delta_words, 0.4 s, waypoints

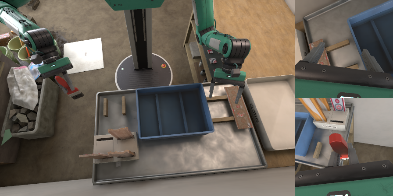R -349 571 292, 31 69 -65, -91 1 -41, 19. L 317 625 268, -1 78 -62, -89 28 37, 94. Base. Camera 1570, -3 92 40, 100 3 0

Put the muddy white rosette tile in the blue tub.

R right 0 close 19 L right 108 down 32 away 11 tipaway 2 ccw 22 tipleft 13 B500500500
